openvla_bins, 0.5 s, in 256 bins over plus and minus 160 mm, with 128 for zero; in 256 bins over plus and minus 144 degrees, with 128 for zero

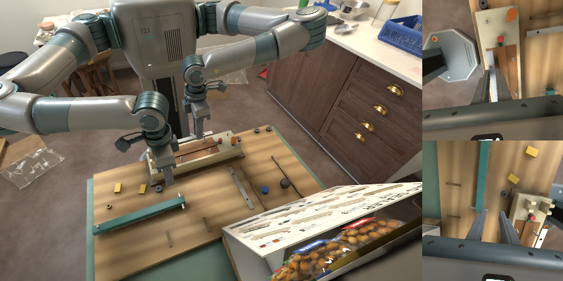R -132 112 655, 0 68 73, -36 -68 63, 32. L -48 -24 794, -1 68 73, 36 68 -63, 15. Base. Camera 688, 0 -68 -73

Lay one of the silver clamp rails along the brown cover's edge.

128 128 128 128 128 128 63 128 131 132 128 128 128 1 128 128 128
